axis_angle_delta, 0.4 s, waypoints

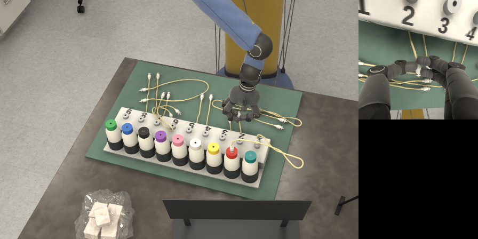R 880 -58 56, 2 -16 -99, -10 -98 16, 1, tips 0 -13 159, 15 5 160, -15 15 160. Base. Camera 2120 -38 1548, -63 -13 -77, -10 99 -8

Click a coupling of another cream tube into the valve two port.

position: -0.1 0.0 0.0; rotation: -1.00 0.00 0.06 0.1; gripper: 0.0; thumb: 0.0 0.4 -0.2; index: 0.0 -0.3 -0.1; middle: 0.0 -0.4 -0.1
